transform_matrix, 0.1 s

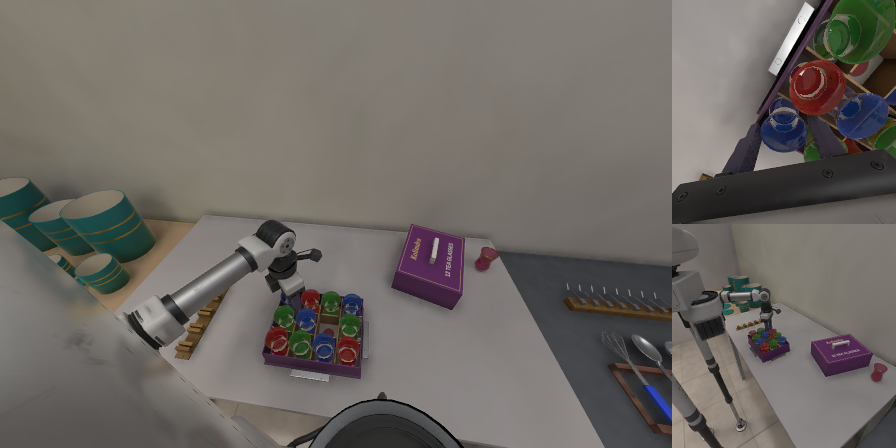R 477 315 75, 0 0 -100, -40 -92 0, 58. Base. Camera 244 41 629, 66 37 -65, 49 -87 0
matrix: 0.917 -0.398 0.001 0.477 -0.398 -0.917 -0.003 0.315 0.002 0.002 -1.000 0.075; gripper: 0.058
base: 0.000 0.000 0.000

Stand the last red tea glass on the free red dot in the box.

matrix: 0.917 -0.398 0.001 0.483 -0.398 -0.917 -0.003 0.308 0.002 0.002 -1.000 0.107
